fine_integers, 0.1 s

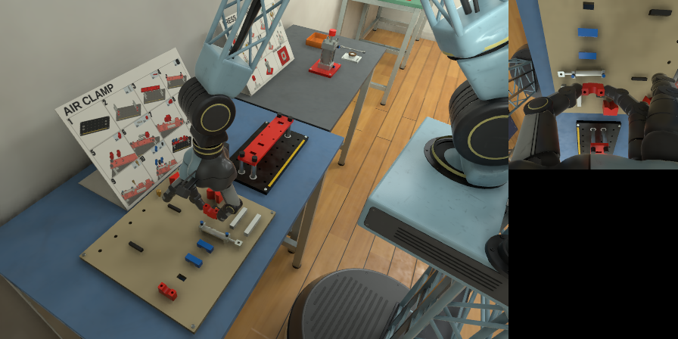R 472 332 952, 1 0 -100, 99 14 1, 34, tips 0 -30 175, 30 107 171, 0 27 178, -30 100 173. Camera 109 683 1547, 42 -60 -68, -79 -61 5
47186,33213,95220,20628,23658,141,3401,0,-3021,17523,3034,10659,17093,0,2710,17752,-3034,9977,17317

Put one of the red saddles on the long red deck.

48706,27014,96304,20650,23633,39,1941,0,-1655,17080,3034,10259,17293,0,482,17025,-3034,9577,17617
